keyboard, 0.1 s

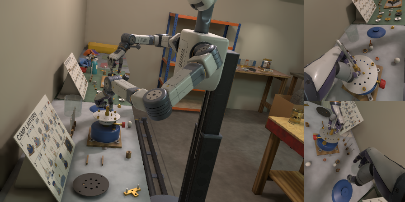R -166 405 1592, 0 100 0, -60 0 -80, 27, tips 15 18 124, 15 76 125, 6 44 75, -10 40 67, -21 39 60. L -157 536 1313, 22 94 26, 80 -2 -60, 13, tips 15 -27 124, 15 -66 125, 6 -43 74, -10 -41 64, -22 -39 59. Base. Camera 1538, 5 33 94, 99 -15 0

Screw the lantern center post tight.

L> q10 x1
